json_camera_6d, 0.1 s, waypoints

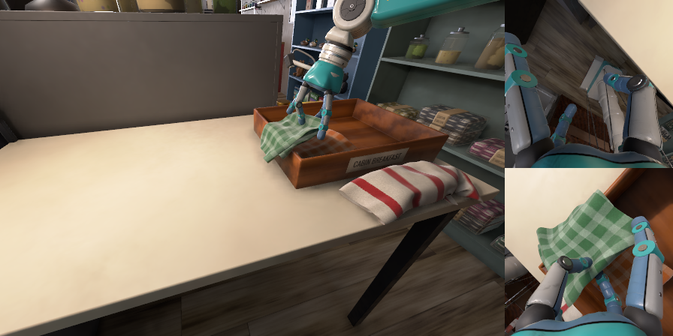R 121 -110 470, -33 82 47, 90 13 41, 0, tips 0 -2 120, 76 0 122, 0 11 120, -76 0 122. L -440 144 20, 1 81 59, -22 -57 79, 58, tips 0 35 123, 97 0 108, 0 -36 123, -96 0 108. Base. Head -31 35. Camera 289, 0 -81 -58
{"right": {"position": [0.121, -0.110, 0.470], "rotation": [-0.276, -0.557, 0.783, 0.904, 0.127, 0.409], "gripper": 0.000, "thumb": [0.000, -0.002, 0.120], "index": [0.076, 0.000, 0.122], "middle": [0.000, 0.011, 0.120], "ring": [-0.076, 0.000, 0.122]}, "left": {"position": [-0.440, 0.144, 0.020], "rotation": [-0.975, 0.137, -0.174, -0.222, -0.574, 0.788], "gripper": 0.058, "thumb": [0.000, 0.035, 0.123], "index": [0.097, 0.000, 0.108], "middle": [0.000, -0.036, 0.123], "ring": [-0.096, 0.000, 0.108]}, "base": [0.000, 0.000, 0.000], "head": [-0.549, 0.618]}

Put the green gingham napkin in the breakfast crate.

{"right": {"position": [0.135, -0.108, 0.477], "rotation": [-0.276, -0.556, 0.784, 0.906, 0.122, 0.405], "gripper": 0.001, "thumb": [0.000, 0.004, 0.116], "index": [0.075, 0.000, 0.122], "middle": [0.000, -0.001, 0.113], "ring": [-0.076, 0.000, 0.122]}, "left": {"position": [-0.440, 0.144, 0.019], "rotation": [-0.975, 0.136, -0.178, -0.224, -0.575, 0.787], "gripper": 0.059, "thumb": [0.000, 0.035, 0.123], "index": [0.096, 0.000, 0.109], "middle": [0.000, -0.036, 0.123], "ring": [-0.096, 0.000, 0.109]}, "base": [0.000, 0.000, 0.001], "head": [-0.546, 0.619]}
